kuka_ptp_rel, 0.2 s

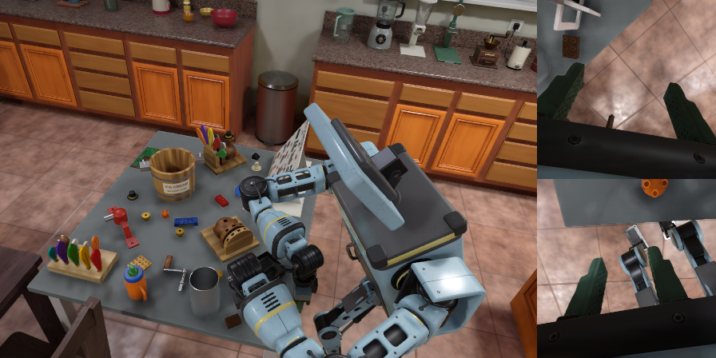R joints 105 8 -94 120 78 -92 128, 298 27 124, 1 -1 -100, -27 -96 0, 43. L joints 115 30 -83 101 101 -96 82, 459 102 231, -16 -6 -99, -18 98 -3, 82. Torso joints 421. Base. Camera 620 692 1202, -21 -75 -63, -97 22 7

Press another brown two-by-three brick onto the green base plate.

L: PTP_REL {A1 -3.28, A2 -5.37, A3 -1.44, A4 -7.03, A5 -1.32, A6 2.03, A7 1.00}
